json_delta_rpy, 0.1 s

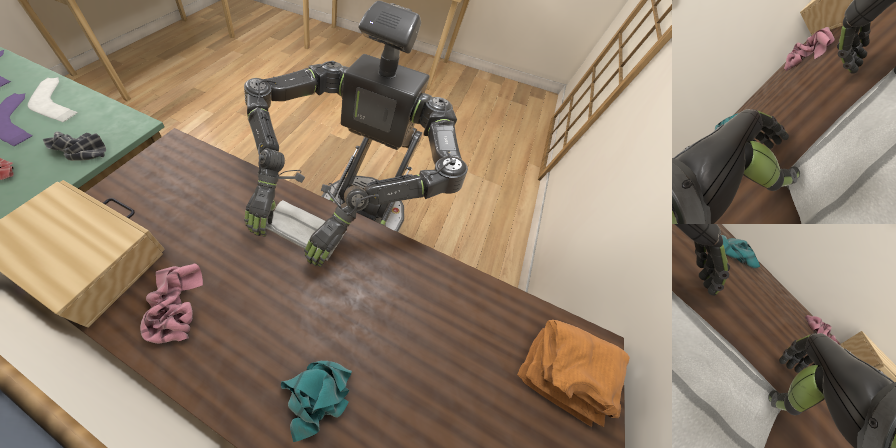R 670 -112 33, 22 5 -97, 95 24 22, 45, tips 15 17 124, 21 77 125, 4 77 125, -13 77 121, -28 79 109. L 668 88 35, 22 -6 -97, -94 25 -23, 46, tips 15 -16 124, 21 -77 125, 4 -77 125, -13 -77 121, -27 -80 109. Base. Camera 1064 328 886, -51 -24 -83, -48 87 5

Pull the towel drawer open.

{"right": {"position": {"x": 2.0, "y": 0.4, "z": 2.6}, "rotation": {"roll": 0.3, "pitch": -1.2, "yaw": 0.0}}, "left": {"position": {"x": 2.1, "y": -0.4, "z": 2.9}, "rotation": {"roll": -0.4, "pitch": -1.3, "yaw": 0.0}}}
